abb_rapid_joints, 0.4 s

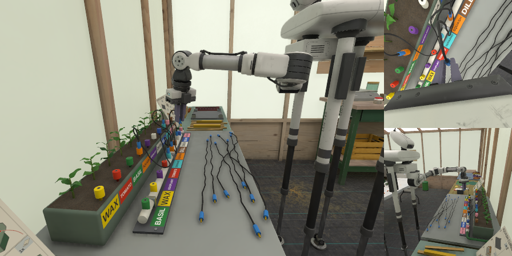R joints -75 99 85 91 -105 -86 32, 746 237 235, 12 -14 -98, -75 -66 0, 13. Torso joints 678. Base. Camera 630 975 413, 9 -96 -28, -100 -8 -2
MoveAbsJ [-75.2,98.9,84.7,90.5,-104.9,-86.1,32.3], vmax, fine, tool0;
g_MoveTo 12.7;
Set_torso [677.6];
Set_base [0.0,0.0,0.0];

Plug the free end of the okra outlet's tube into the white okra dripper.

MoveAbsJ [-71.3,92.0,82.3,90.8,-102.2,-72.3,22.9], vmax, fine, tool0;
g_MoveTo 0.0;
Set_torso [685.8];
